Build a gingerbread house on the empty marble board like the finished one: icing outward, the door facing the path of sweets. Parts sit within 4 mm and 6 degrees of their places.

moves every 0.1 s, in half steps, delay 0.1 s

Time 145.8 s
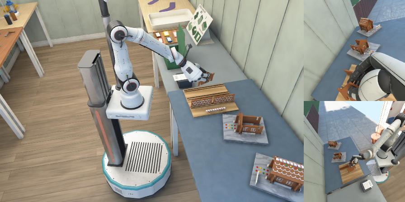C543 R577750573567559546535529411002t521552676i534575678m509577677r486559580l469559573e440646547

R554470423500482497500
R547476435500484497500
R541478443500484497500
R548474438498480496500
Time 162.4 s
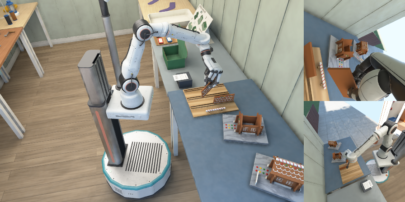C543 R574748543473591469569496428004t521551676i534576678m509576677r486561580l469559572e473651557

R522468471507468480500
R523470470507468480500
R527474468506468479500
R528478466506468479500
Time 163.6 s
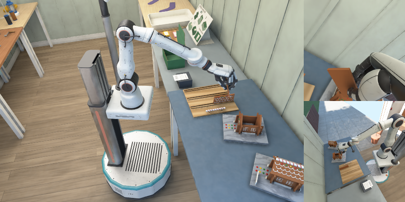C543 R599738523532593484593466488004t521551676i534576678m509576677r486561580l469559572e454646546

R542508452507468480500
R539514452509468479500
R538520454507468478500
R537524455507470478500
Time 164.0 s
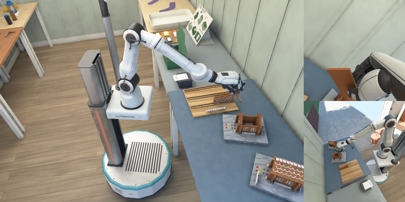C543 R609741515547588498588453509004t521551676i534576678m509576677r486561580l469559572e466649540

R537526458507470478500
R535528461504470478500
R531530463503470477500
R530532465503470477500
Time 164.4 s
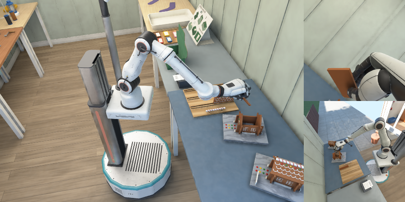C543 R618745507559580513575440527004t521551676i534576678m509576677r486561580l469559572e482657527

R527532468501470476500
R525534471498470476500
R522534474497472475500
R521534476495474474500
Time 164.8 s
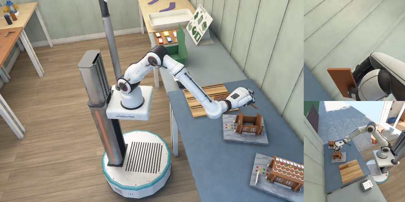C543 R625751502567569527556429543004t521551676i534575678m509576677r486561580l469559572e495671513

R520534477494474475500
R519534482491474475500
R515534484490474474500
R513532487487476475500
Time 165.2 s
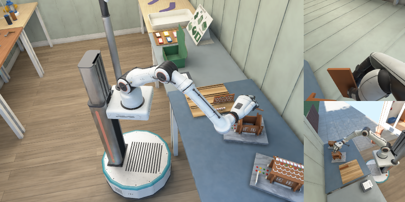C543 R630758497572558538532424557004t521551676i534575678m509576677r486561580l469559572e505690502

R507528490489482479500
R504520495492486484500i499496499m499495498
R501512498495492491500
hold
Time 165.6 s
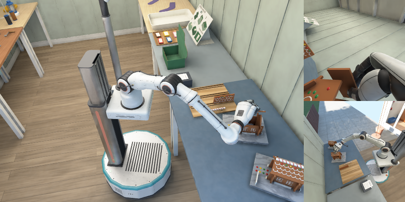C543 R632764495574550544510426566004t521551676i534576678m509576677r486561580l469559572e511706497

hold
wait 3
R499496502
R499496504
R499496504
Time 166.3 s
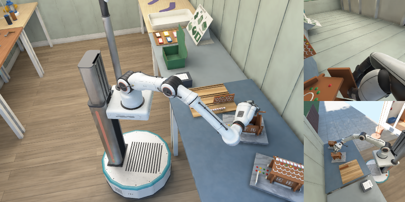C543 R632764495575549545508426567004t521551676i534576678m509576677r486561580l469559572e511708497

hold
hold
R499500502
R499504502502500501500
R499508504
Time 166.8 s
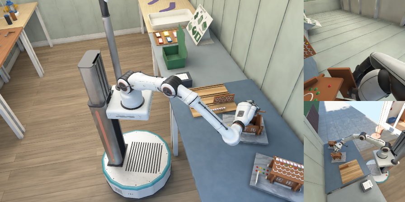C543 R632764496575550545509426567004t521551676i534576678m509576677r486561580l469559572e511708497

R499508504502498501500
R500508503502498501500
R499508502502500501500
R498508503
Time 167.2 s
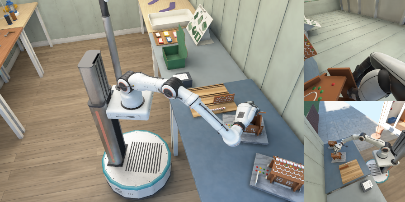C543 R633767496573550546509426566004t521551676i534576678m509576677r486561580l469559572e512710497

R497508500
R497510500
R497508500
R499506502
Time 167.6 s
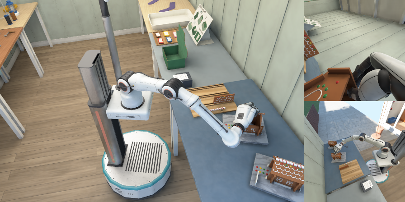C543 R633769496573550546509425566004t521551676i534576678m509576677r486561580l469559572e512712496

R499508502
R499508502
R499498502
Rt502507498i499494498m500494497
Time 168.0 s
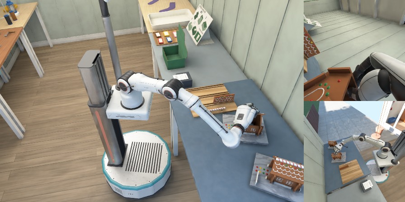C543 R633770496574550546509425566004t521551676i534576678m509576677r486561580l469559572e513713496

hold
R496498502
hold
hold
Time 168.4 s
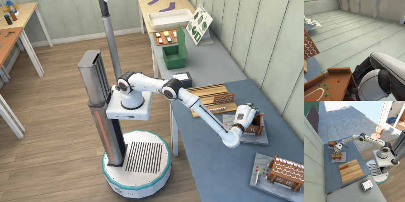C543 R633770496574550546509425566004t521551676i534575678m509576677r486561580l469559572e513712496

Rt501506499i499496499m499496498
R498496499t500502499i500499499m500499499
Rt500499500i500501500m500501500
R497494498t500499500i500501500
R497494498t500498500i500502500m500502500
Rt500498500i500502500m500502500
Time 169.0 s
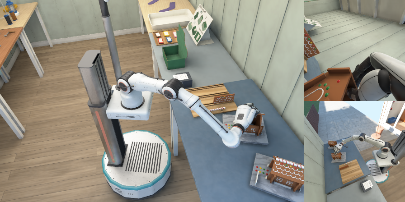C543 R633770496573550546509425566007t521549676i534577679m509577677r486561580l469559572e512712496

Rt500495500i500506500m500506500r500499501l500499501
Rt500492500i500512500m500511501r500496504l500498505
Rt500495500r500496506
Rt500499500r500498508l501498508
